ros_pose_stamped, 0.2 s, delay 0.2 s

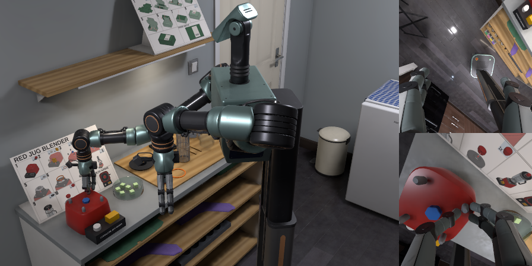R 649 -198 121, 0 0 -100, -13 -99 0, 14, tips 0 -17 146, 12 16 147, -12 13 146. L 314 327 445, 0 0 -100, 0 -100 0, 126, tips 0 75 145, 12 -74 147, -12 -74 147. Base. Camera 291 1334 1158, -7 -88 -46, -100 8 -2
right_pose: {position: {x: 0.6490, y: -0.1976, z: 0.1210}, orientation: {x: -0.998, y: 0.066, z: -0.001, w: 0.002}}
right_gripper: {position: 0.0141}
right_thumb: {thumb_x: 0.0000, thumb_y: -0.0168, thumb_z: 0.1459}
right_index: {index_x: 0.0115, index_y: 0.0161, index_z: 0.1471}
right_middle: {middle_x: -0.0115, middle_y: 0.0126, middle_z: 0.1461}
left_pose: {position: {x: 0.3144, y: 0.3270, z: 0.4449}, orientation: {x: -1.000, y: 0.000, z: 0.001, w: 0.000}}
left_gripper: {position: 0.1261}
left_thumb: {thumb_x: 0.0000, thumb_y: 0.0751, thumb_z: 0.1454}
left_index: {index_x: 0.0115, index_y: -0.0741, index_z: 0.1465}
left_middle: {middle_x: -0.0115, middle_y: -0.0741, middle_z: 0.1465}
base: {forward: 0.0000, left: 0.0000, turn_left: 0.000}

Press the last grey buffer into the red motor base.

right_pose: {position: {x: 0.6505, y: -0.2081, z: 0.1351}, orientation: {x: -0.994, y: 0.066, z: -0.008, w: 0.090}}
right_gripper: {position: 0.0143}
right_thumb: {thumb_x: 0.0000, thumb_y: -0.0170, thumb_z: 0.1459}
right_index: {index_x: 0.0115, index_y: 0.0155, index_z: 0.1471}
right_middle: {middle_x: -0.0115, middle_y: 0.0147, middle_z: 0.1463}
left_pose: {position: {x: 0.3144, y: 0.3269, z: 0.4449}, orientation: {x: -1.000, y: 0.000, z: 0.002, w: 0.001}}
base: {forward: 0.0001, left: 0.0000, turn_left: 0.000}
